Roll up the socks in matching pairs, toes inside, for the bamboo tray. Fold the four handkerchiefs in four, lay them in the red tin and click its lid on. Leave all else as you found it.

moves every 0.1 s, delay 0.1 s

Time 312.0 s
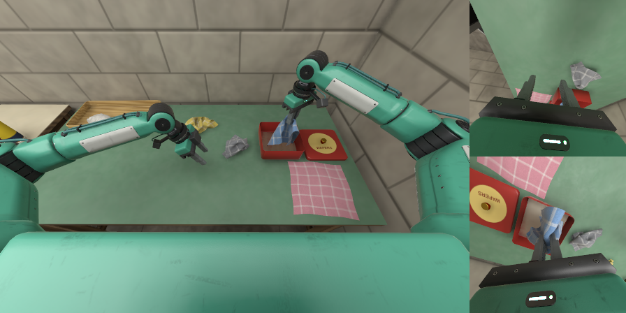C554 R555609373500600500418500443010e626570313 L470623341545589500499500600051e363577298 E500554

R484499484500485500500 L510489499500500493500
R483499483500484500500 L511489500500500494500
R483500482500484500500 L512488500500500494500
R483500482499484500500 L513488500500500494500
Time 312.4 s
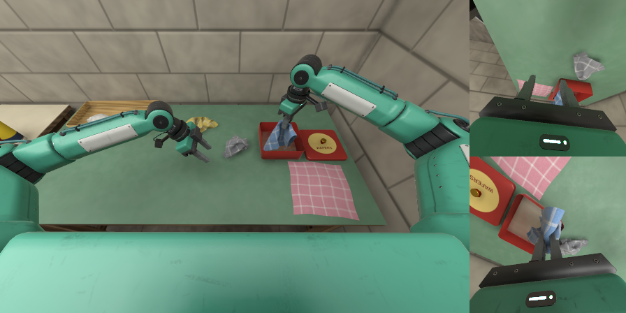C554 R549610367500600500433500426010e625570314 L474618341554584500499500600051e363578298 E500554

R482500481499484500500 L514489499500500495500e503499505
R481500481500484500500 L513489499500500495503
R481500481500484500500 L513489500500500495500
R482500482500485500500 L513489500500500495500
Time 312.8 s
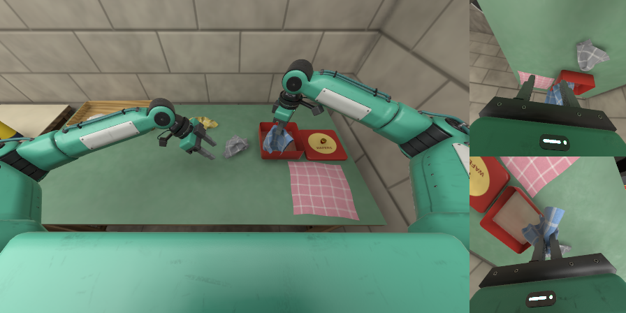C554 R541610359500600500452500412010e622570315 L480614342560580500499500600054e364578300 E500554

R482500482500485500500 L513489500500500496500
R483500483500486500500 L513490499500500496500
R483500483500486500500 L513490499500500496500
R484500484500487500500 L511491499500500496500
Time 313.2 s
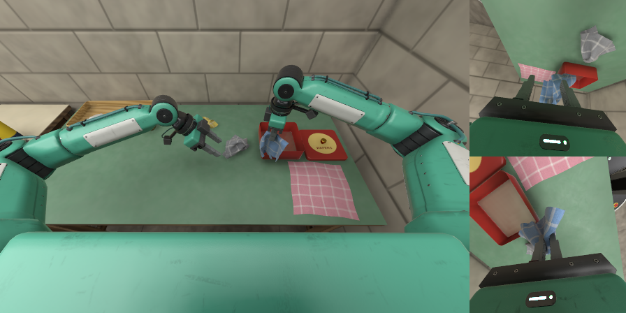C554 R534610352500600500473500404010e619571318 L485609342565576500499500600054e367579302 E500554

R486500485500488500500 L510492499501500497500
R487500487500489500500 L510493499501500497500
R489500488500491500500 L509493499500500497500
R490500489500492500500 L507494500500500498503
